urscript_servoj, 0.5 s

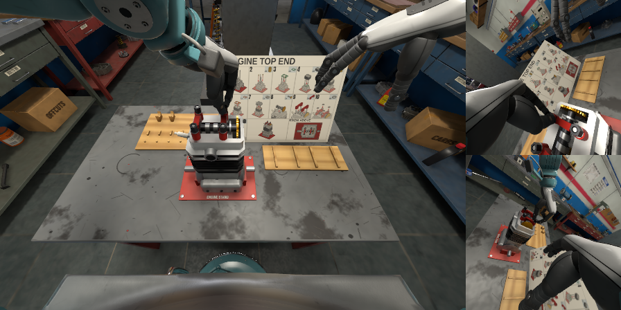R joints 124 67 -79 117 116 -76 -4, 432 -216 329, 0 0 -100, 50 87 0, 96, tips 16 -12 123, 21 105 124, 4 106 126. L joints 136 29 -101 119 86 -62 62, 464 22 281, 0 0 -100, -85 53 0, 1, tips 21 -36 124, 16 -58 125, 7 -45 62. Torso joints 212. Base. Head 0 55. Camera 182 1 494, 57 0 -82, 0 -100 0
servoj([2.1575, 1.1720, -1.3771, 2.0465, 2.0163, -1.3247, -0.0711]) # right
rq_move(0) # right
set_thumb([0.016, -0.012, 0.123]) # right
set_index([0.021, 0.105, 0.124]) # right
set_middle([0.004, 0.106, 0.126]) # right
servoj([2.3726, 0.5142, -1.7561, 2.0692, 1.4998, -1.0820, 1.0908]) # left
rq_move(253) # left
set_thumb([0.021, -0.036, 0.124]) # left
set_index([0.016, -0.058, 0.125]) # left
set_middle([0.007, -0.045, 0.062]) # left
set_torso([0.212])
set_base([0.000, 0.000, 0.0000])
set_head([0.0013, 0.9589])

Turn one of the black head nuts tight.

servoj([2.1571, 1.1738, -1.3770, 2.0473, 2.0167, -1.3246, -0.0725]) # right
rq_move(1) # right
set_thumb([0.016, -0.013, 0.123]) # right
set_index([0.021, 0.106, 0.124]) # right
set_middle([0.004, 0.107, 0.126]) # right
servoj([2.3535, 0.5295, -1.7414, 2.0608, 1.5207, -1.0528, 0.9961]) # left
rq_move(254) # left
set_thumb([0.018, -0.068, 0.108]) # left
set_index([0.022, -0.027, 0.107]) # left
set_base([0.000, 0.000, -0.0003])
set_head([-0.0007, 0.9600])
